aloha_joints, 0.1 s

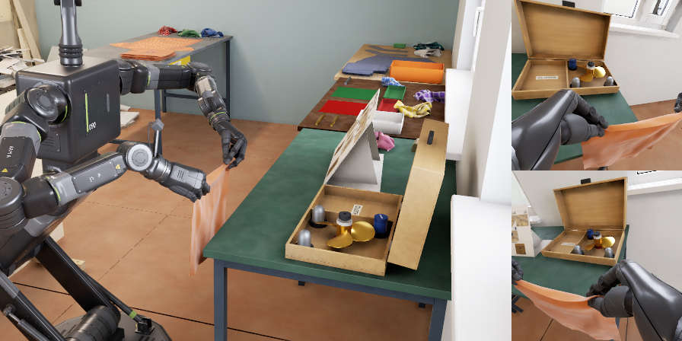R joints 40 63 -42 128 60 -48 75, 431 -134 970, 0 71 -70, 100 -2 -2, 0, tips 16 42 125, 24 52 126, 7 49 126, -10 42 56, -22 41 51. L joints 79 60 -88 125 51 -37 95, 441 82 970, -3 -70 -71, -100 2 2, 0, tips 13 -43 125, 26 -49 125, 4 -53 126, -10 -43 56, -22 -42 51. Torso joints 285. Base. Camera 917 -1432 1556, -23 90 -36, 97 26 2
[1.380, 1.053, -1.527, 2.190, 0.884, -0.643, 1.663, 0.00, 0.013, -0.043, 0.125, 0.026, -0.049, 0.125, 0.004, -0.053, 0.126, -0.010, -0.043, 0.056, -0.022, -0.042, 0.051, 0.700, 1.095, -0.740, 2.226, 1.046, -0.836, 1.302, 0.00, 0.016, 0.042, 0.125, 0.024, 0.052, 0.126, 0.007, 0.049, 0.126, -0.010, 0.042, 0.056, -0.022, 0.041, 0.051, 0.285, 0.000, 0.000, 0.000]

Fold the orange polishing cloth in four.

[1.392, 1.011, -1.543, 2.103, 0.963, -0.627, 1.609, 0.00, 0.017, -0.069, 0.115, 0.021, -0.038, 0.121, 0.005, -0.041, 0.120, -0.011, -0.043, 0.056, -0.021, -0.041, 0.051, 0.742, 1.045, -0.769, 2.141, 1.093, -0.860, 1.248, 0.00, 0.017, 0.064, 0.116, 0.020, 0.039, 0.121, 0.005, 0.039, 0.120, -0.011, 0.043, 0.056, -0.021, 0.041, 0.052, 0.285, 0.000, 0.000, 0.000]
